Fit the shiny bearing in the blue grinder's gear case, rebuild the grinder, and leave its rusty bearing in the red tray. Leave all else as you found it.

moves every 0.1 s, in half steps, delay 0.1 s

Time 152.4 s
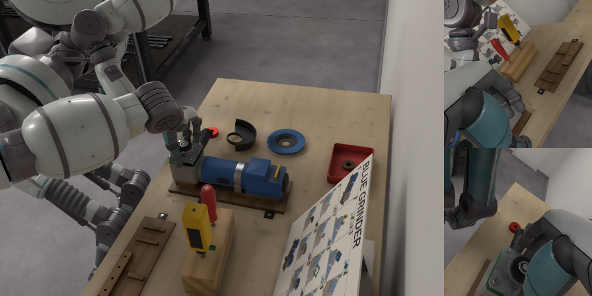C540 R460671460501600501532498595067t522514653i534601655m509601654e361605371 L423654470502600498435503576040t522472653i534412655m509411654e483588577

R500504500
R500506500t503534494i499484498m500483496
Rt501512499i500494500m500494499
Rt500499500i500501500m500501500
hold
Ri500501500m500501500
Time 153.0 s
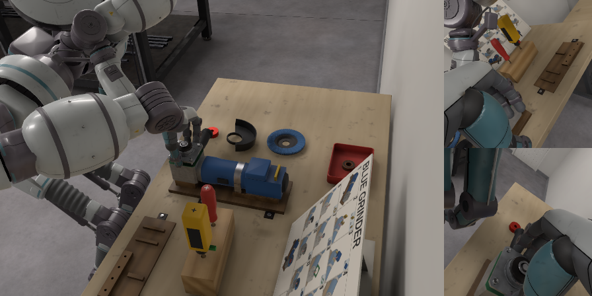C540 R460671460501600501532498595070t522512653i534602655m509602654e361605371 L423654470502600498435503576040t522472653i534412655m509411654e483588577

R498498499t500501500i500501500
R497492498t500510500i500496500m500496500
Rt501525497i499488499m500488498
R498496499t503541493i498479498m499480496
Rt504547488i498475496m499476494
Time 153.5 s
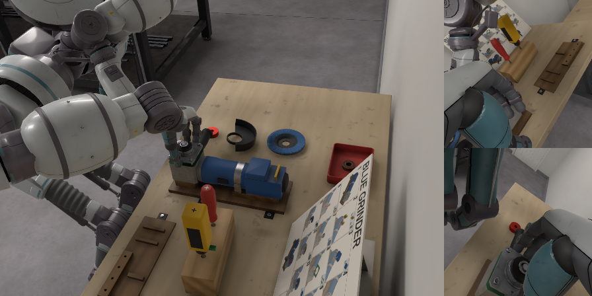C540 R459670460501600501532498595069t521514653i534603655m509603654e361606371 L423654470502600498435503576040t522472653i534412655m509411654e483588577

Rm499476494
R500500500t504547488i498474496m500475494
R500504500502502501500
R500508500
R500512500
R500514500
R500516500
